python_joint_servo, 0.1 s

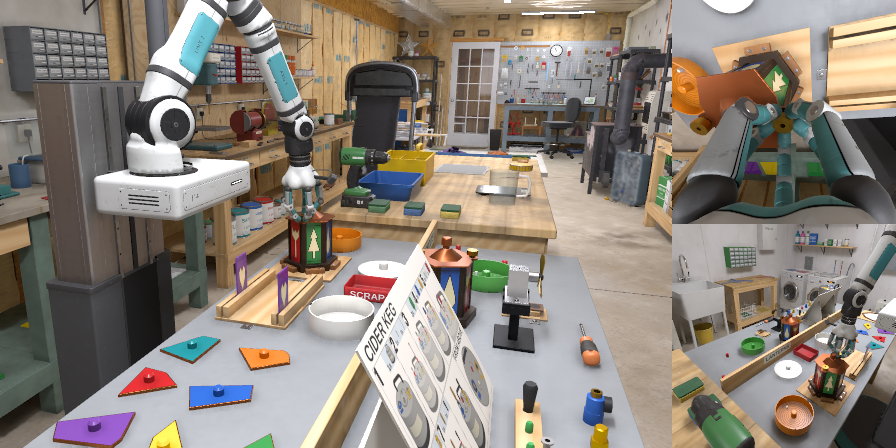R joints -64 23 129 9 21 -151, 236 389 176, 0 12 -99, -89 -45 -5, 21, tips 0 -18 146, 16 -6 147, 11 14 147, -11 17 146, -19 -5 146. Torso joints 791. Base. Camera 784 -1024 554, -29 92 -26, 95 30 1
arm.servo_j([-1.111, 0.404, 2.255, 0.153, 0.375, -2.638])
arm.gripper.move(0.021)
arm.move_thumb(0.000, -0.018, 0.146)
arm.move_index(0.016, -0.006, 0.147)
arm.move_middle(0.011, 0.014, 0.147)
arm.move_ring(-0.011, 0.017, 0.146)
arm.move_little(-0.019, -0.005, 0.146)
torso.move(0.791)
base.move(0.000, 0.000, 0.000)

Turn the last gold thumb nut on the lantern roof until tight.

arm.servo_j([-1.113, 0.404, 2.254, 0.155, 0.376, -2.190])
arm.gripper.move(0.005)
arm.move_thumb(0.000, -0.008, 0.142)
arm.move_index(0.004, -0.001, 0.139)
arm.move_middle(0.002, 0.002, 0.140)
arm.move_ring(-0.004, 0.005, 0.139)
arm.move_little(-0.005, -0.002, 0.139)
